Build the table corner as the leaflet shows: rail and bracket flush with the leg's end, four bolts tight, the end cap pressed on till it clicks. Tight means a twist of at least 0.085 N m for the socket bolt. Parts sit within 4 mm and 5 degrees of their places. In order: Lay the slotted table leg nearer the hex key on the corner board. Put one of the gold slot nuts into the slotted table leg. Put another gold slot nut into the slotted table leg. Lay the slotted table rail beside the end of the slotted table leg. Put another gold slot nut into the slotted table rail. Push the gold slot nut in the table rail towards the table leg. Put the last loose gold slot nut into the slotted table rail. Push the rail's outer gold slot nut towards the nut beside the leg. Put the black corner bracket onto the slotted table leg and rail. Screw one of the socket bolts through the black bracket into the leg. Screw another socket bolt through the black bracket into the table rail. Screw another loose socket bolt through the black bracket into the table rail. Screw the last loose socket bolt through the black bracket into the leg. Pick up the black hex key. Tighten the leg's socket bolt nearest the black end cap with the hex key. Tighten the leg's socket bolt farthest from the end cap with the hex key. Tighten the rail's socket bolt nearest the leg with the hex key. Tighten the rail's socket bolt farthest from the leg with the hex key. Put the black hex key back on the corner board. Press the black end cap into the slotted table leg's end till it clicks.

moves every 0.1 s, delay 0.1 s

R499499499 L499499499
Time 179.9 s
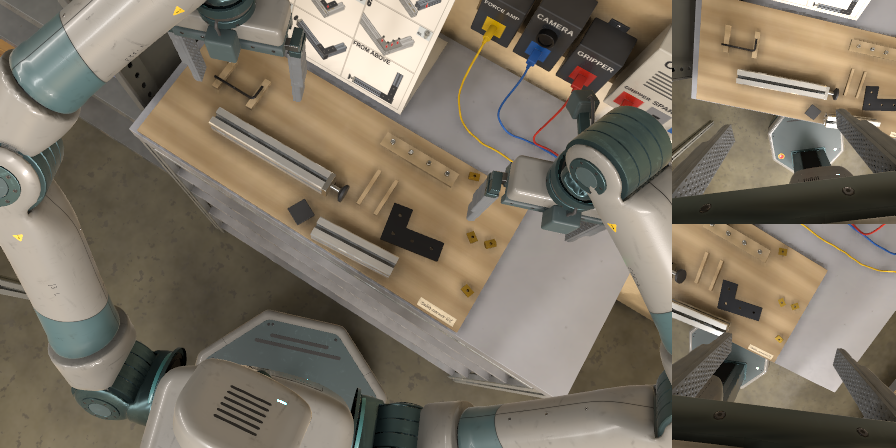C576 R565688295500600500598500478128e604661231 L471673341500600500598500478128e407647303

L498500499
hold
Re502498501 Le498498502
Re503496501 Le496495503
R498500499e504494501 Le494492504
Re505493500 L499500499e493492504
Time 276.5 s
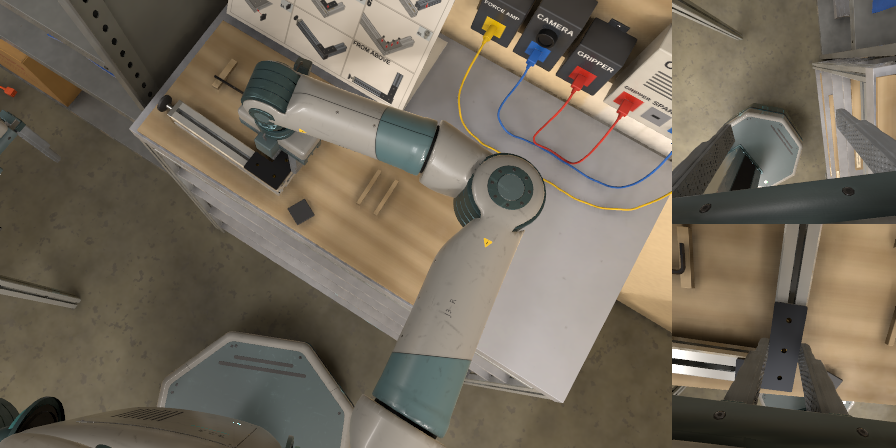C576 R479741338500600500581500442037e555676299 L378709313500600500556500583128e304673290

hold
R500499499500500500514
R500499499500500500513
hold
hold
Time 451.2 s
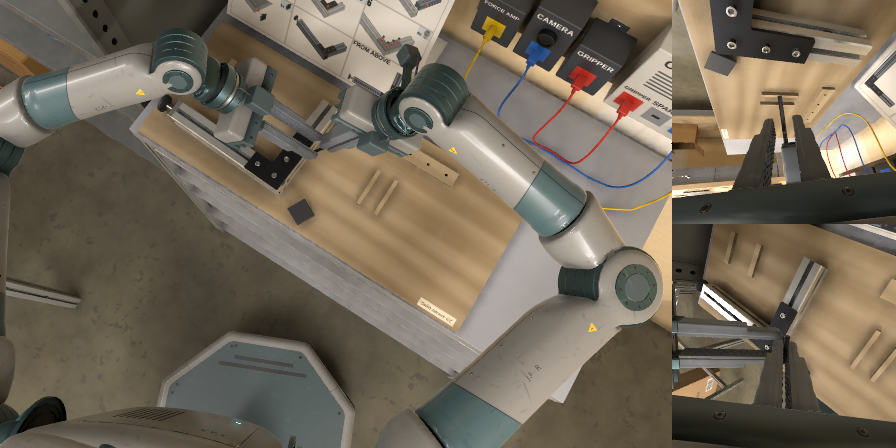C576 R497716336451586513583551476004e590680270 L491720337568571482526500597022e366692327

R497499499500498499500 L452509518501480504528
R495499498500496497500 L445514522501476505500
R489500497499490494500 L441517523500473505500
R483502496499484490500e476489528 L439518524499472506500
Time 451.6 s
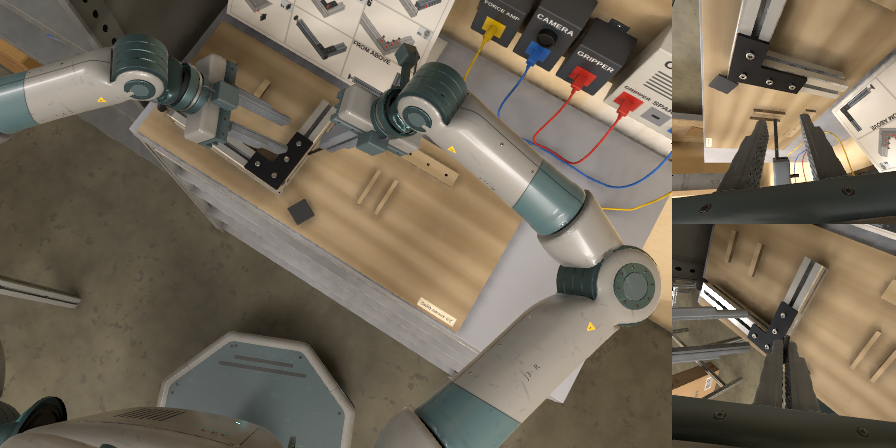C576 R497716336452587512584549478004e588679273 L474722344567575499502500600050e346689322

R476503496499477487500e465486537 L439519524499472506500
R472504495499472484500e456482542 L439518525499472506500
R469504494501469482500 L440519524498473506500
R468504494503468481500 L442518523498473506500
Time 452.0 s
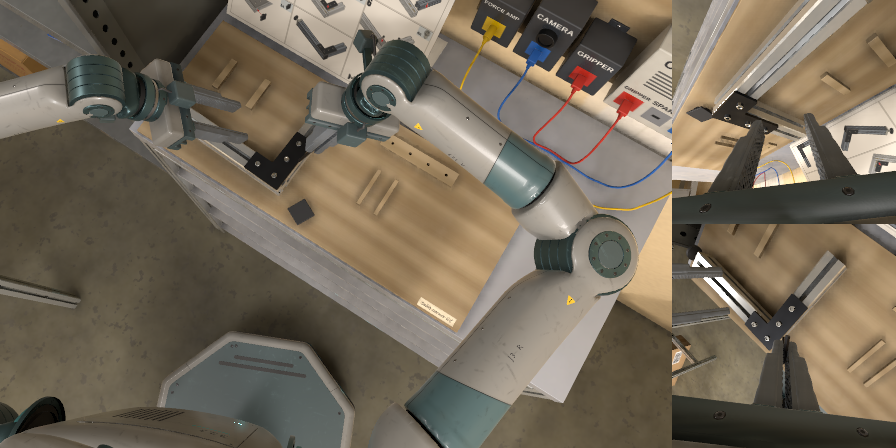C576 R489717335464593499593536502004e575674286 L454729353558579519469500595050e332688315

R468503494505468481500 L448515521498476505500
R469503493506468481500 L458512516498481504500
R471504494507470483500 L471513511499487503500
R475503495507474486500 L485515506
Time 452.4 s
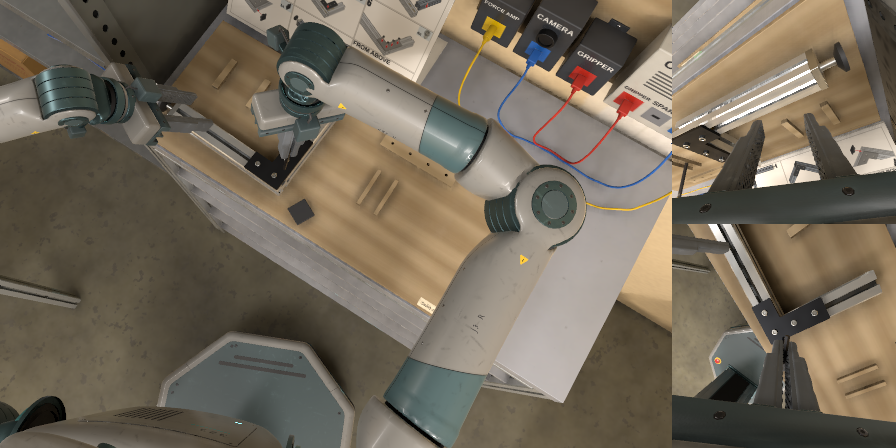C576 R479719333485599494592516535004e562669295 L438734359548582530446500584050e326689311

R481504496506480490500 L495516502500497501500e500505499
R489507497504487494500 L500513500
R495508497 L501509499
L502506499
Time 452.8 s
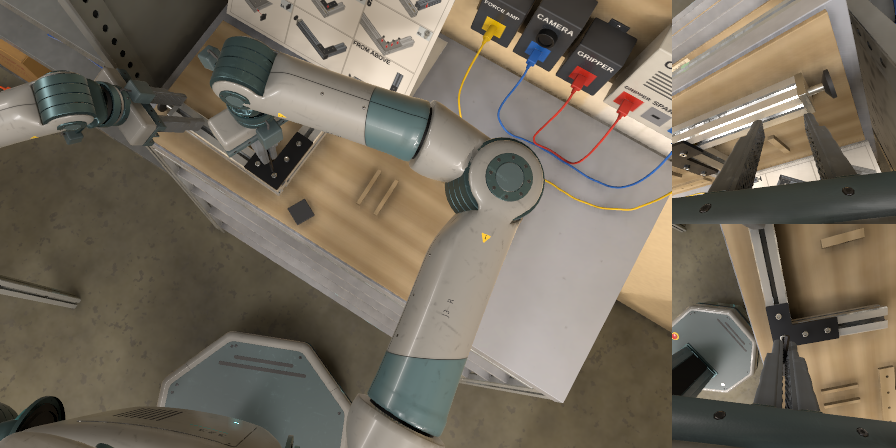C576 R471721332500600499581500559004e549666302 L434739361545583533441500581050e324690309

hold
hold
hold
hold
hold
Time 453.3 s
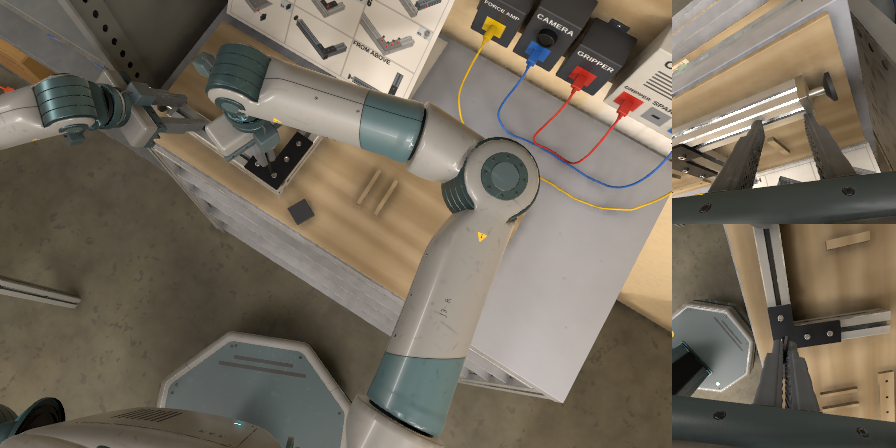C576 R471722332500600500580500560004e549666302 L434740361545583533441500581050e324691309

R502499500
R503499500
hold
R502500499
hold
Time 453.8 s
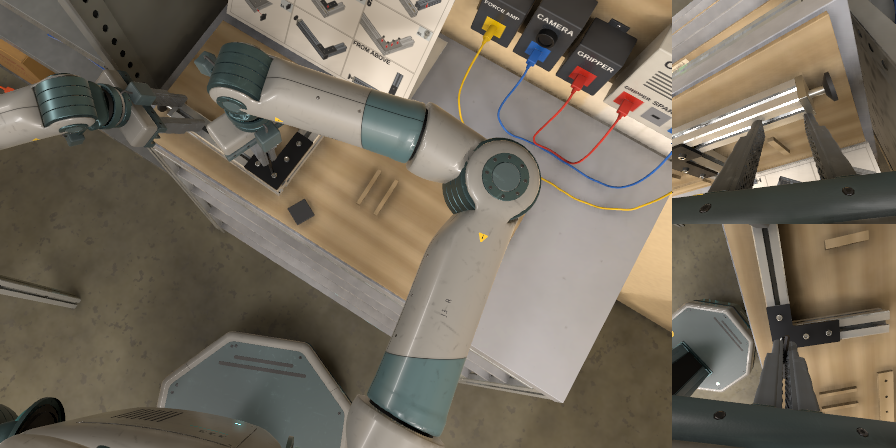C576 R472722332500600500580500560004e549666302 L434740361545583533441500581050e324691309

hold
R501499499
hold
R501499498
R502500497
hold
R502501497
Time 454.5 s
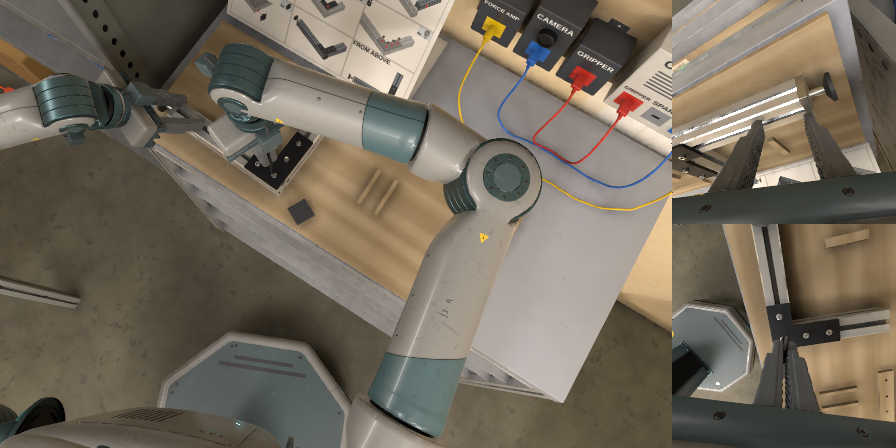C576 R472722332500600500580500560004e550667301 L434740361545583533441500581050e324691309

R502502498
R501503498
R501504499
R501503499
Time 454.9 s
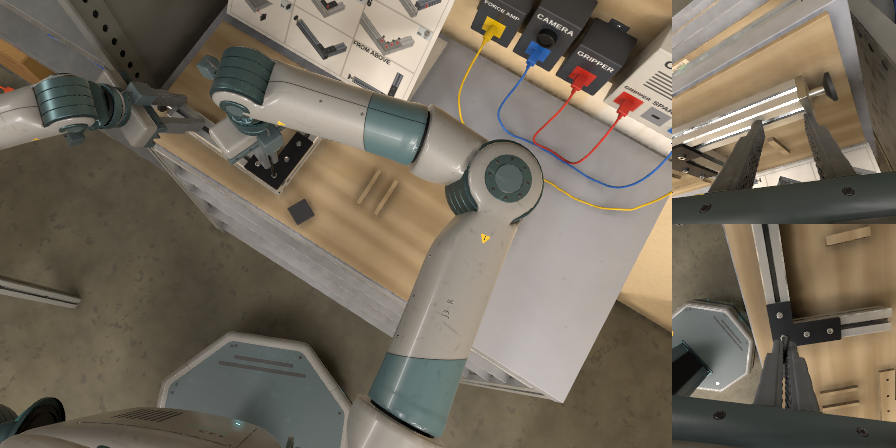C576 R472723331500600500580500560004e550667301 L434740361545583533441500581050e324691309

R501502499501505500500
R502501500501514500500
R503500500500532501500
R504500501499550501500
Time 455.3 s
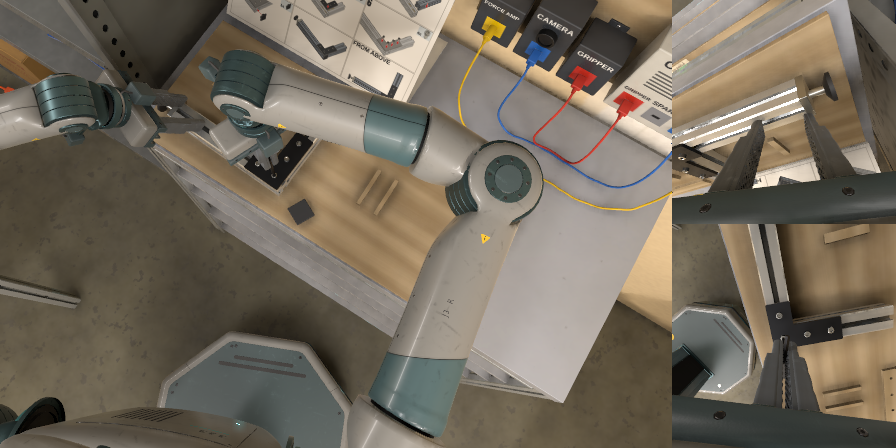C576 R472724331500600500585500552004e551667301 L434740361545583533441500581050e324691309

R505500500499563502500e505495497
R505500500499568501500e507493496
R505500499499570501500
R505500498499571501500
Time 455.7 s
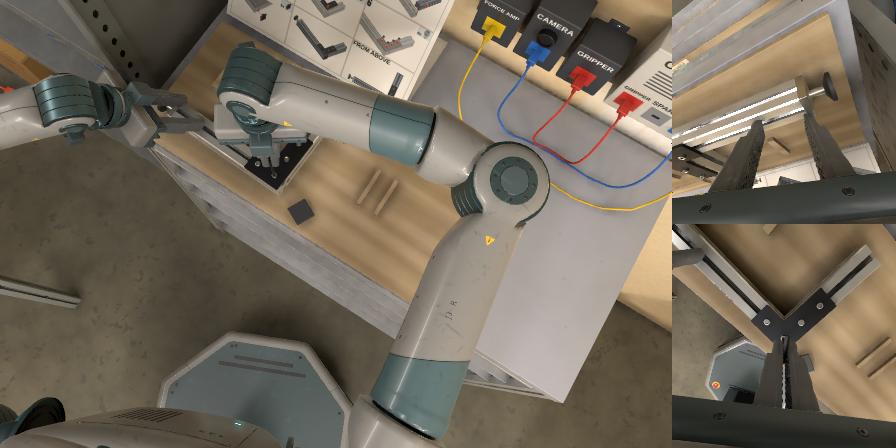C576 R473724332498600499599502483004e553665300 L434740361545583533441500581050e324691309

R504500497499571501500
R504500496500571501500
R503500496500571501500
R503500495499571501500e505491496
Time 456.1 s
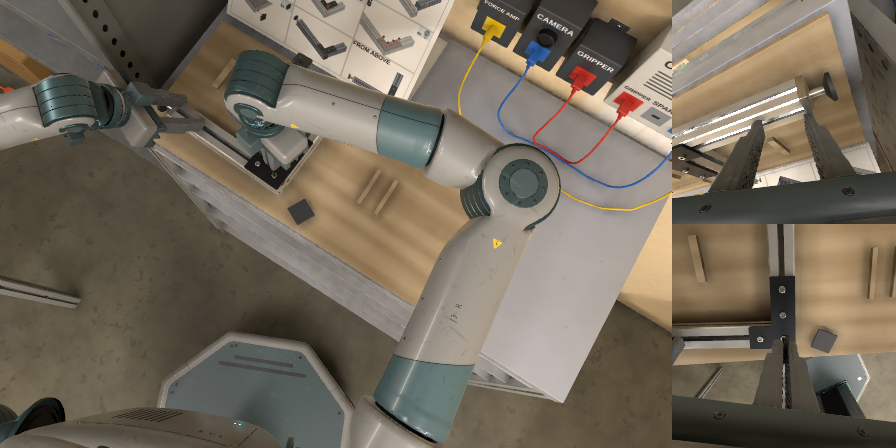C576 R475724331497600501553502415004e555663298 L434740361545583533441500581050e324691309

R502500495499571502500
R501500495499570502500
R500500495499570501500
R499500496499571501500
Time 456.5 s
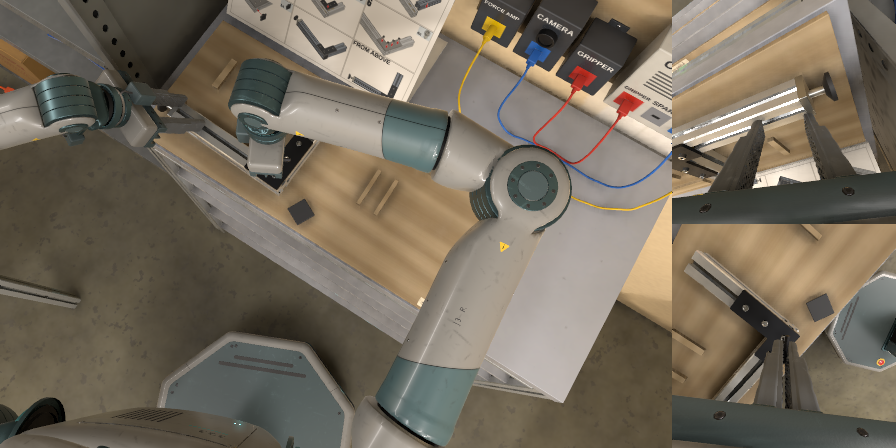C576 R475724330496600503473502404004e556660297 L434740361545583533441500581050e324691309

R498500496499571501500e496489500
R498500496499570501500e495487500
R498500497499554501500
R499500498500532501500
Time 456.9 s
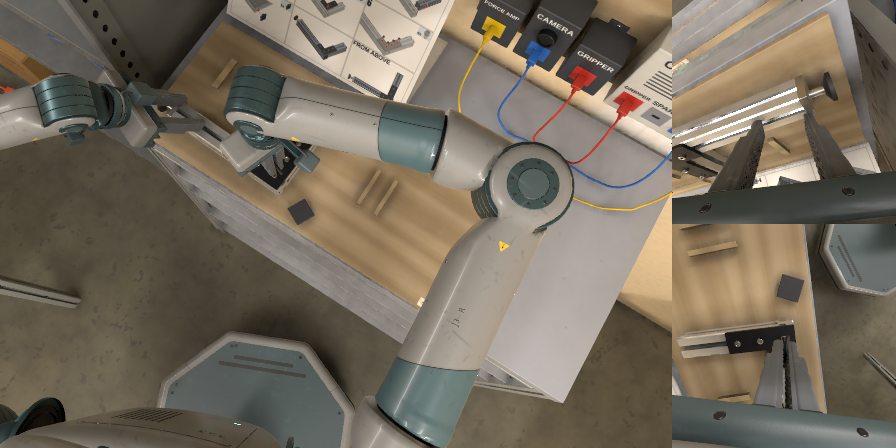C576 R474724329498600504411500455004e555656297 L434740361545583533441500581050e324691309

hold
hold
hold
R500500499499520501500
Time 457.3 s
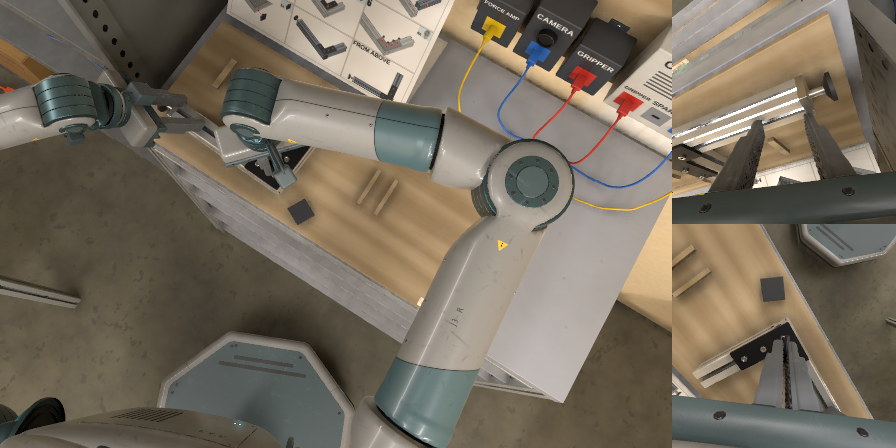C576 R474724328498600504404500471004e555655297 L434740361545583533441500581050e324691309

R499500499499540501500
R498500499499555501500
R497500499499558501500
R498500500499557501500
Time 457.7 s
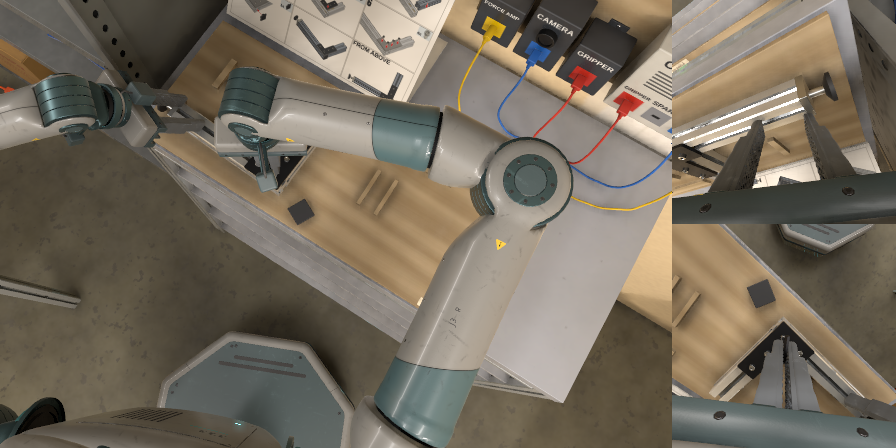C576 R473724328499600504401499515004e553654297 L434740361545583533441500581050e324691309

R498500500500554501500
R499500500500538501500
R500500500500521500500
hold
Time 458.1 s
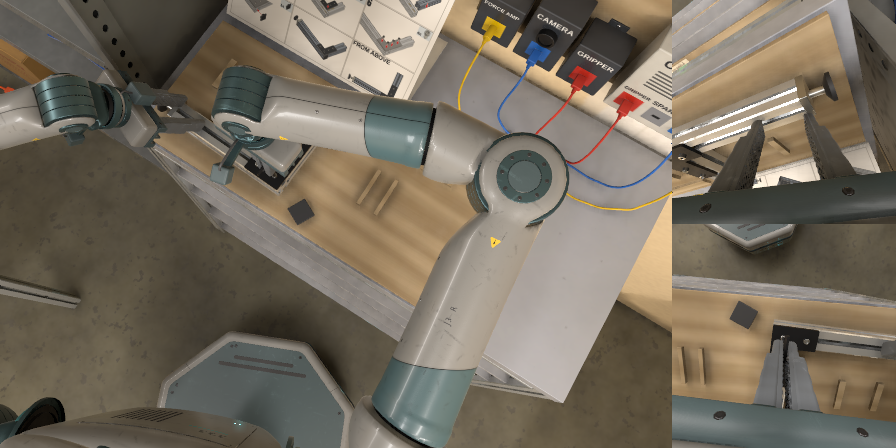C576 R472724329500600504424498565004e552652298 L434740361545583533441500581050e324691309

hold
R501500499
hold
R500500499500508500500e498496500
R500500500500523501500
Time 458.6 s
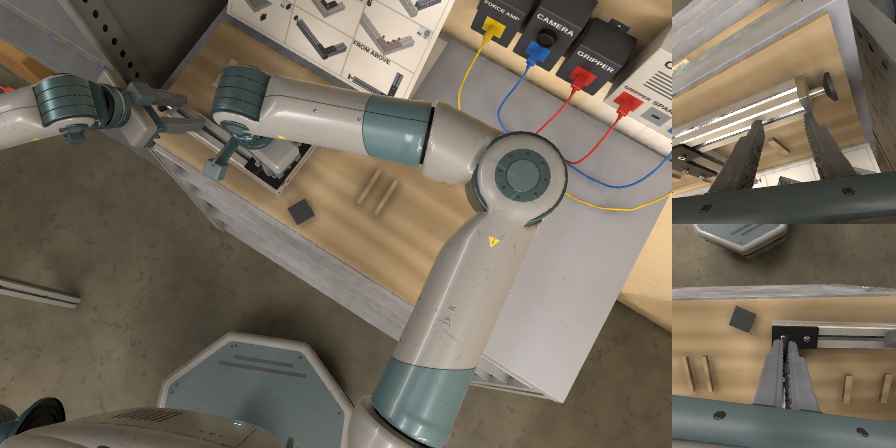C576 R472724329500600504426498568004e552651298 L434740361545583533441500581050e324691309

R499500501500536501500
R499500501499542501500
R500500501499535501500
R500500500500522501500
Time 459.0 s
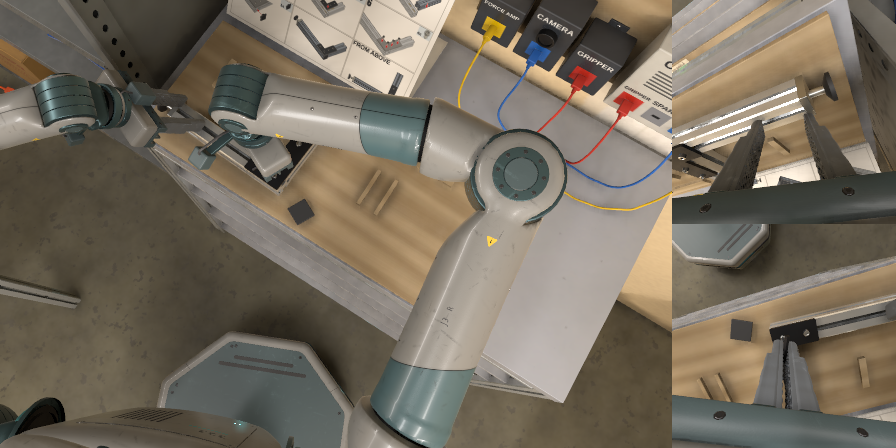C576 R472724329501600503458498591004e550649298 L434740361545583533441500581050e324691309

R501500499500510500500
hold
hold
R501500499
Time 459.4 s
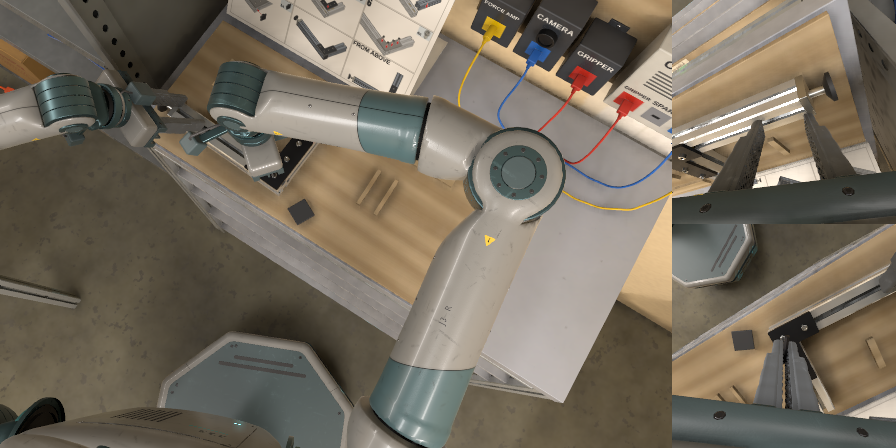C576 R472724329501600503470498595004e550648298 L434740361545583533441500581050e324691309

R501500499500500500500
R501500499500497500500
R501500499500493500500
R501499498500490500500
R501499498500489500500
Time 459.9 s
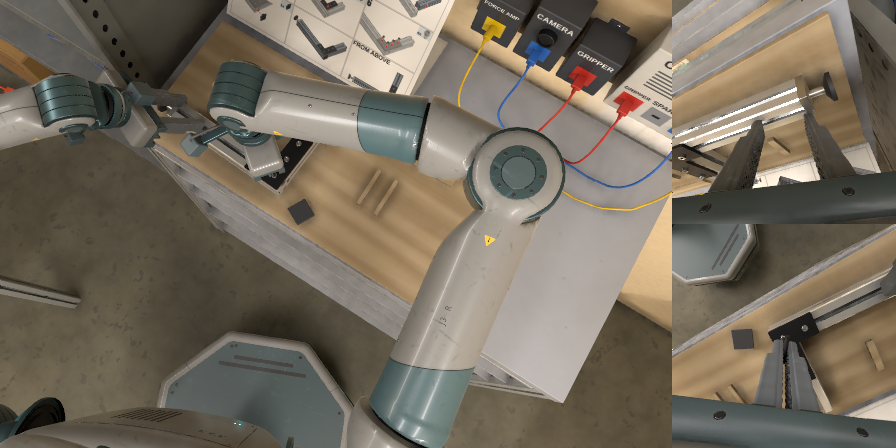C576 R472724329501600503464498593004e550649298 L434740361545583533441500581050e324691309

R501496499
R501493499500496500500
R501493499
hold
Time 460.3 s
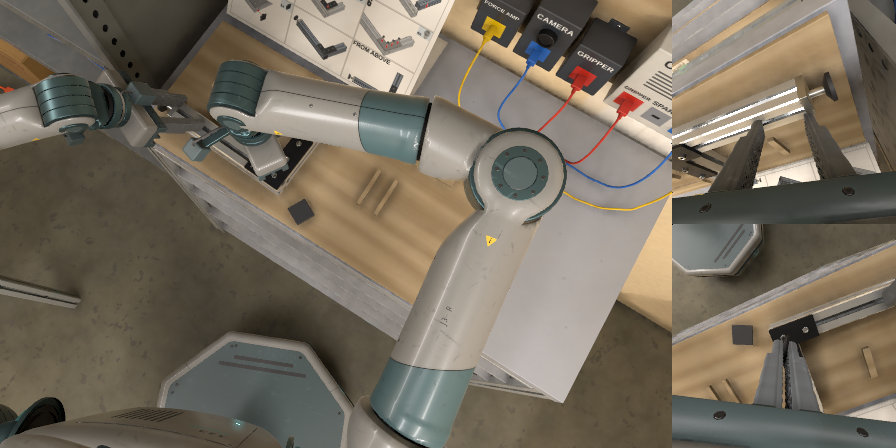C576 R472722329501600503457498590004e550648297 L434740361545583533441500581050e324691309

hold
hold
R500497500500496500500
R500496500500490500500
R499496501500476500500
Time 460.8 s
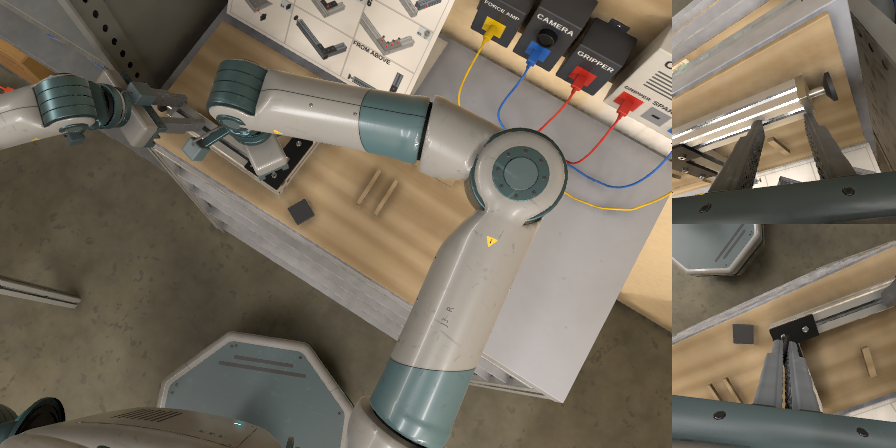C576 R472722329501600503455498589004e550648297 L434740361545583533441500581050e324691309

R499498501500462500500
R498499502500447500500
R497500503500437500500e499513504
R497499504500431500500
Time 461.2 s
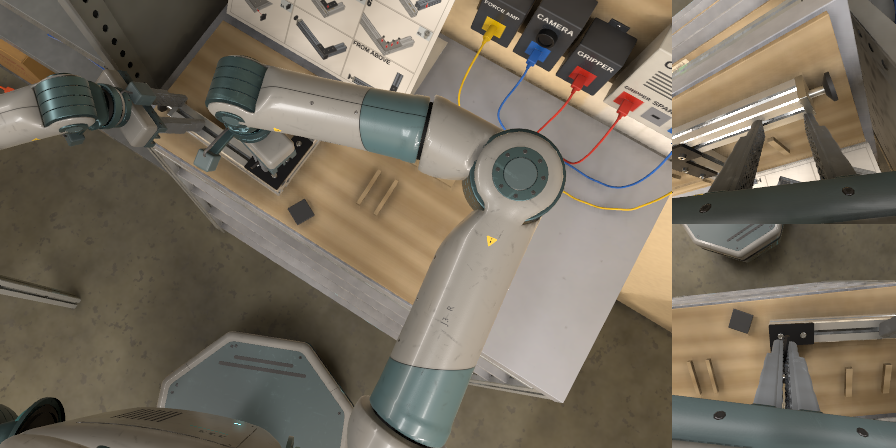C576 R471721330500600503420498560004e550651298 L434740361545583533441500581050e324691309

R497499504500429500500
R497500503500428500500
R497500503500428500500
R496500503500428500500
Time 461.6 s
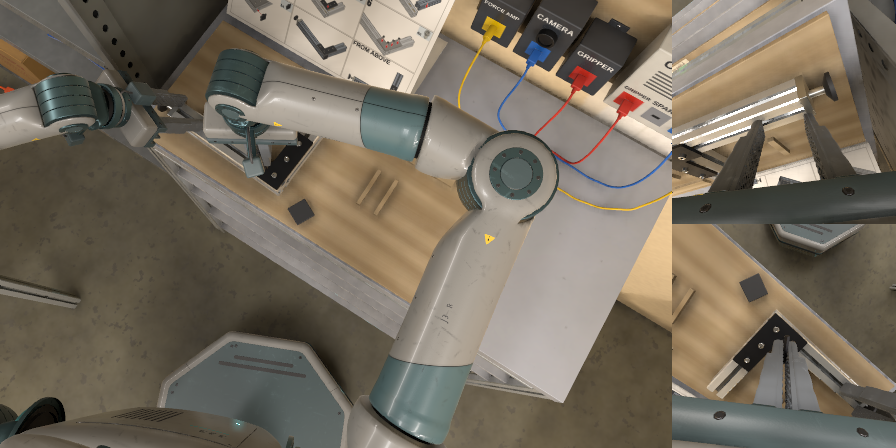C576 R470721331498600501402499481004e550656300 L434740361545583533441500581050e324691309

R496499503501428500500e494511505
R496499503501428500500e495509504
R497499503501429500500
R497500504500429500500
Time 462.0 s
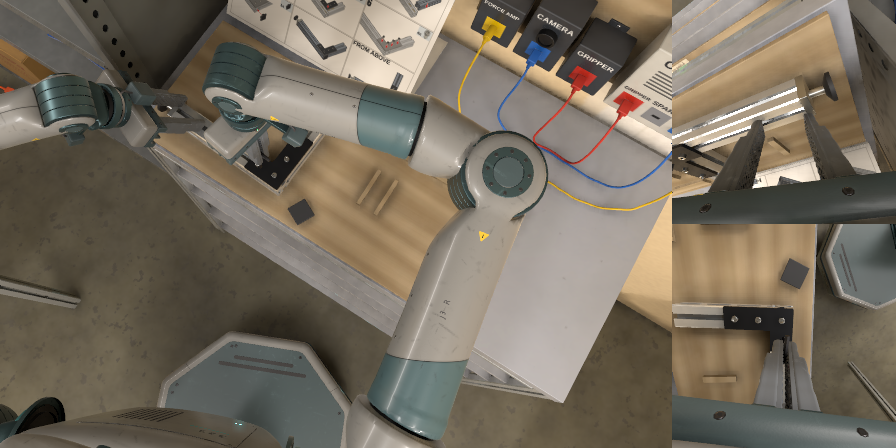C576 R468721333498600500450499413004e548659301 L434740361545583533441500581050e324691309

R497500504500428500500
R497500503500428500500
R497499503500428500500
R497499503500428500500
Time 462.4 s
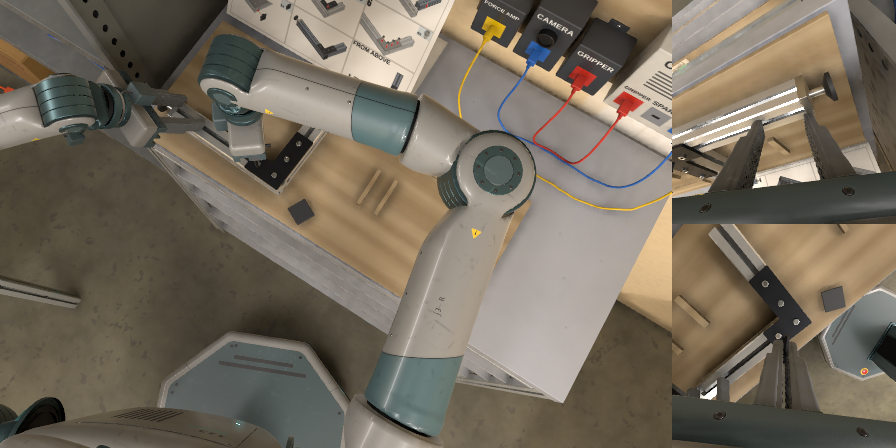C576 R467721334498600498532499405004e545663303 L434740361545583533441500581050e324691309

R497500503500428500500
R497499504500429501500
R497499503500429501500e491506504
R497500503500428501500
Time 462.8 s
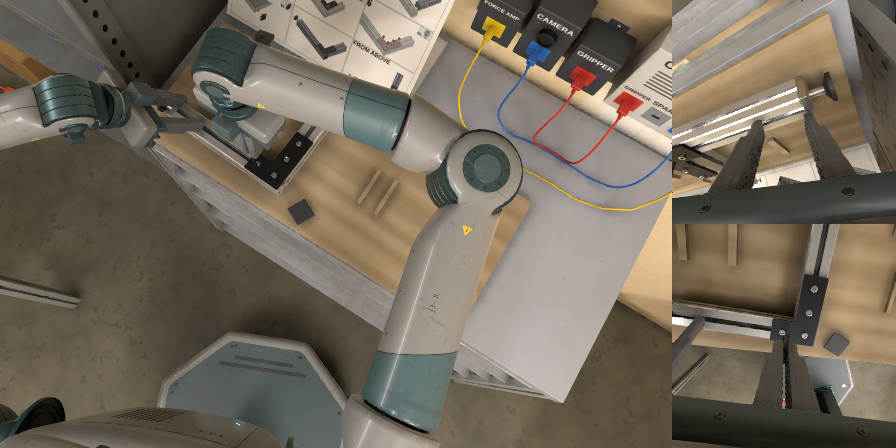C576 R465721336500600497592499461004e543666304 L434740361545583533441500581050e324691309

R497500503501429500500
R497499503501435500500
R497499503500443500500
R498501502500459500500
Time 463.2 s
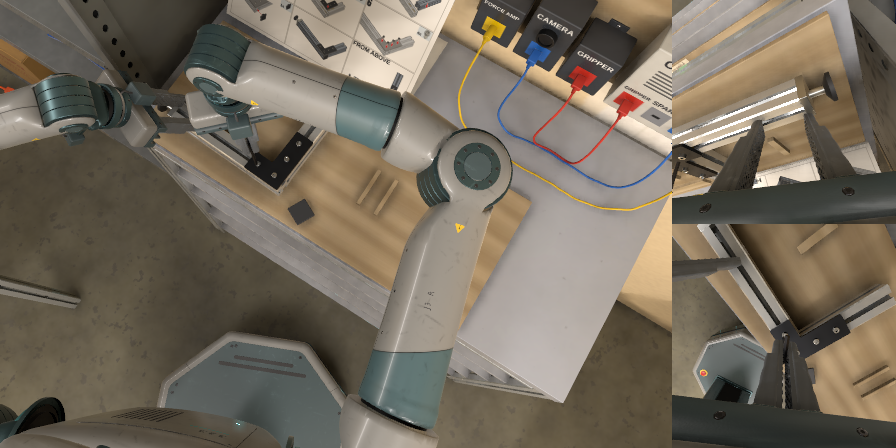C576 R464721337501600498592500539004e540668305 L434740361545583533441500581050e324691309

R499503501500473500500
hold
R501501499
R501500499500499500500
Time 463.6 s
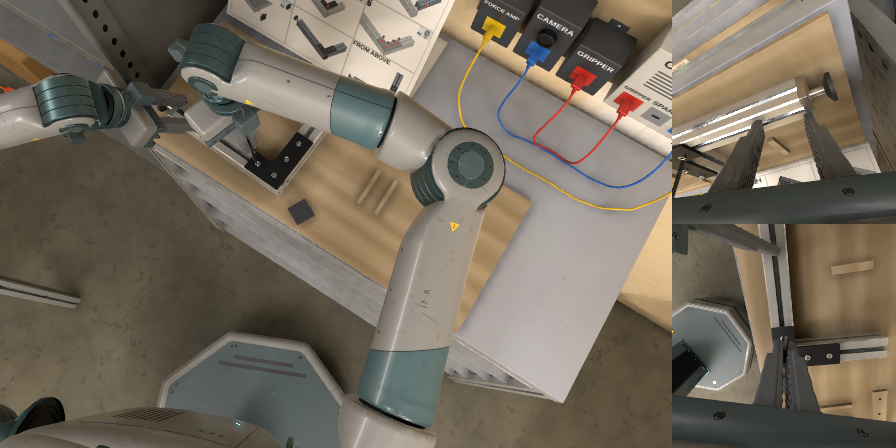C576 R463722338502600498575500566004e539669306 L434740361545583533441500581050e324691309

hold
hold
R502499498
R503499497
R503500497
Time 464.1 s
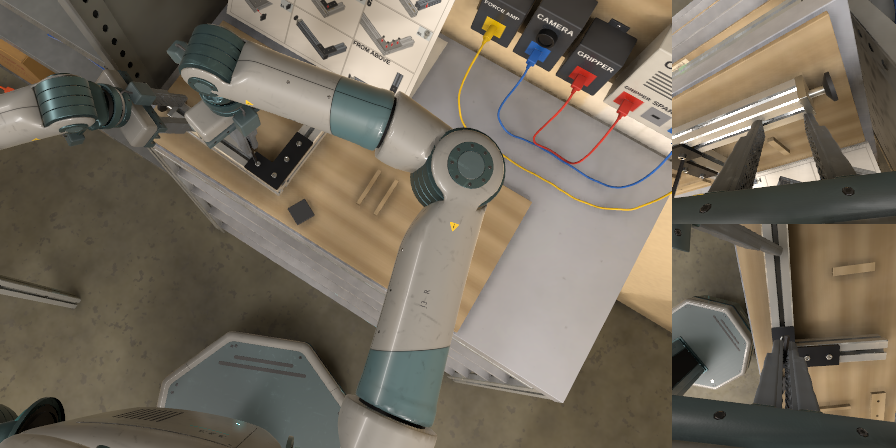C576 R464722337502600498575500566004e540669306 L434740361545583533441500581050e324691309

R503501498
R502502499
R501503499
R501504499
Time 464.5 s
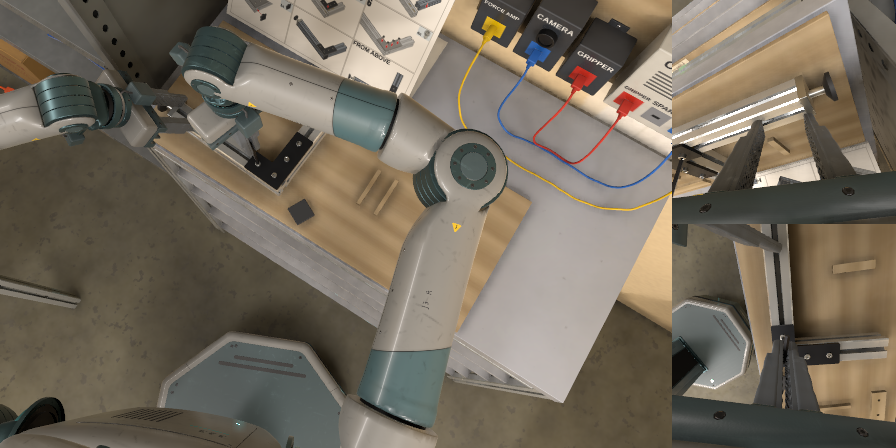C576 R464723337502600498575500566004e540669305 L434740361545583533441500581050e324691309

R501503499500501500500
R501502499500508500500
R502502500500519500500
R503502500501537500500
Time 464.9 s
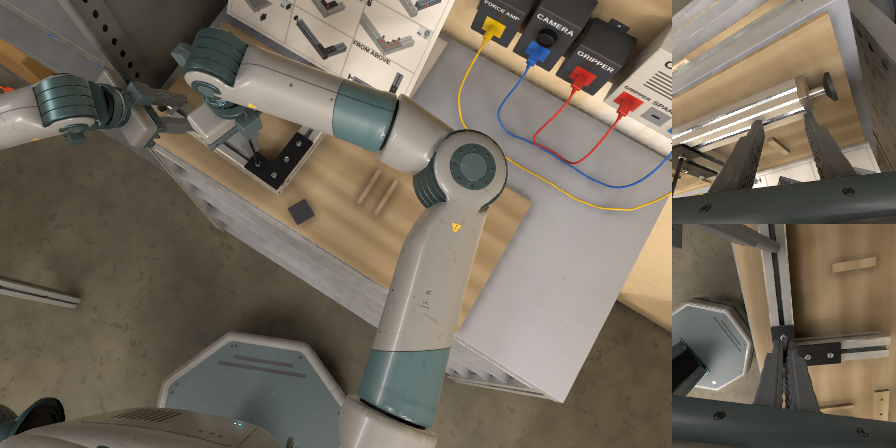C576 R464723337502600498580500560004e540669305 L434740361545583533441500581050e324691309

R504501500501554500500e502495499
R504499500501565499500
R504499500501569499500
R504499499501571499500
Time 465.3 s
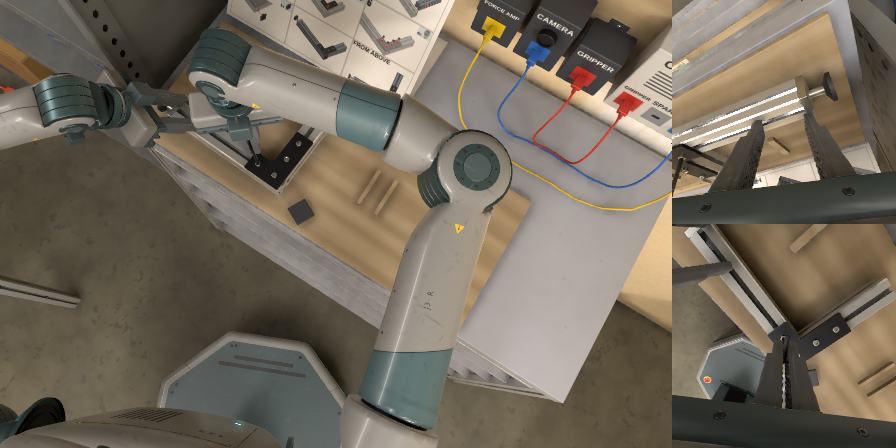C576 R465724337501600498600499495004e541668305 L434740361545583533441500581050e324691309

R504499498501571500500
R504499497501571500500
R503499497501571500500
R503499497500571499500
